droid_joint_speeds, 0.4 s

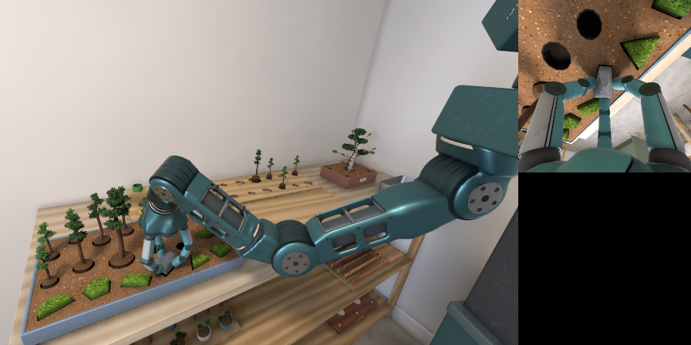R joints -84 56 73 -32 -101 -139, 195 559 59, -1 -1 -100, -88 -48 1, 26, tips 0 -23 151, 18 10 151, -18 10 151. Torso joints 542. Base. Camera -278 468 477, 91 -19 -37, -17 -98 10

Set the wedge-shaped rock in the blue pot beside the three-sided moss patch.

[0.00, -0.03, -0.01, 0.01, 0.03, 0.03, 0.93, 0.000, -0.002, 0.002, 0.000, 0.000, 0.000, 0.000, 0.000, 0.001, 0.000, 0.000, 0.000, 0.000]
